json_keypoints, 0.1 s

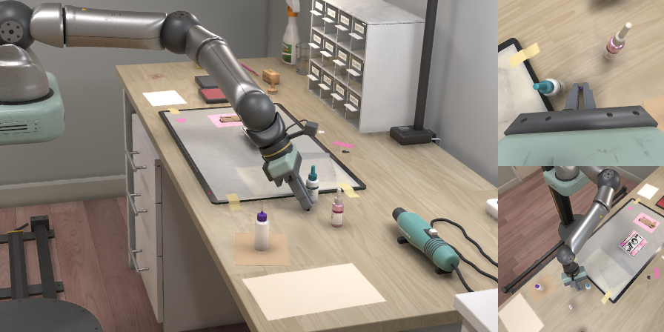R 602 -442 13, 45 -21 -87, -42 -91 0, 7. Camera 18 -1928 742, 27 89 -38, 96 -28 2
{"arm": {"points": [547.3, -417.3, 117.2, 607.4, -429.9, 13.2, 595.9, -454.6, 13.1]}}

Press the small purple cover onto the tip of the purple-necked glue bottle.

{"arm": {"points": [546.3, -417.4, 128.2, 604.7, -433.8, 24.2, 596.1, -451.9, 24.1]}}
